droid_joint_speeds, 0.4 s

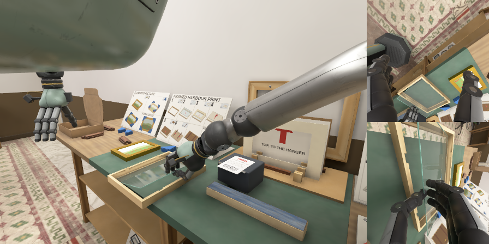R joints 60 42 -108 103 -6 -16 64, 501 -8 63, 37 64 -67, 32 58 74, 0, tips 0 -10 146, 23 5 145, 0 5 146, -23 4 145. L joints 97 68 -110 108 -76 -1 -35, 460 389 193, 0 -1 -100, 97 26 0, 126, tips 0 84 140, 23 -83 142, 0 -82 142, -23 -82 142. Torso joints 867. Base. Camera -51 -179 368, 94 23 -24, 24 -97 -2

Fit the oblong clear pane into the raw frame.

[0.17, -0.12, -0.04, -0.01, -0.41, -0.14, 0.29, 1.00, 0.000, -0.076, 0.046, 0.000, 0.036, 0.016, 0.000, 0.050, 0.024, 0.000, 0.043, 0.022, 0.00, 0.00, 0.00, 0.00, 0.00, 0.00, 0.00, 0.00, 0.000, 0.000, 0.000, 0.000, 0.000, 0.000, 0.000, 0.000, 0.000, 0.000, 0.000, 0.000, -0.001, 0.000, 0.000, 0.000]
